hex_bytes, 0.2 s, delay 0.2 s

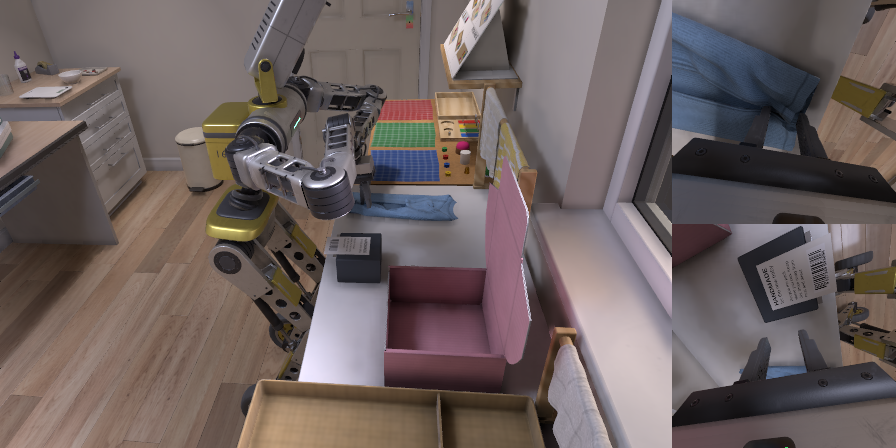R 20 648 1075, 17 98 -3, -96 18 20, 40. L 12 794 1340, 2 100 5, -99 1 17, 37. Base. Camera 810, -3 55 83, 100 6 0

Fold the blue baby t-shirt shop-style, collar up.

800800800800800800A2E8077E77FE80F80480DC51800800800
